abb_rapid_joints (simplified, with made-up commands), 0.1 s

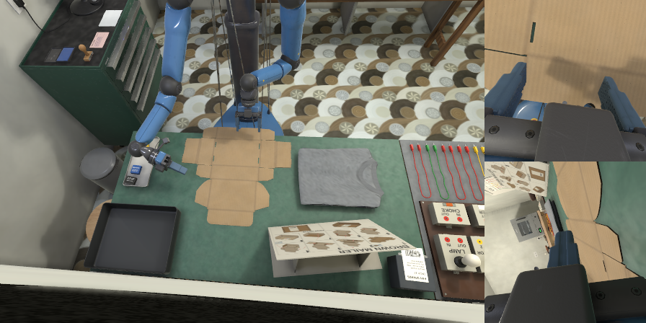R joints 21 32 52 73 -91 -6, 642 -208 89, 30 91 -29, -12 -27 -96, 0. L joints -39 -14 128 -18 -90 35, 388 58 57, 50 0 -87, 0 -100 0, 94. Torso joints 653. Base. Camera 1070 141 1088, -44 -9 -90, -8 100 -6
T_ROB_R: MoveAbsJ [21.4,31.6,52.0,72.6,-91.4,-5.6], v10, fine, tool0;
T_ROB_R: g_MoveTo 0.0;
T_ROB_L: MoveAbsJ [-38.7,-14.4,128.1,-18.2,-89.6,34.9], v10, fine, tool0;
T_ROB_L: g_MoveTo 94.0;
Set_torso [653.2];
Set_base [0.0,0.0,0.0];

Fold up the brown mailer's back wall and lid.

T_ROB_R: MoveAbsJ [21.5,32.0,50.8,73.6,-91.2,-6.4], v50, fine, tool0;
T_ROB_L: MoveAbsJ [-48.1,-16.6,128.9,-23.1,-89.8,43.5], v400, fine, tool0;
Set_base [0.0,0.1,0.0];
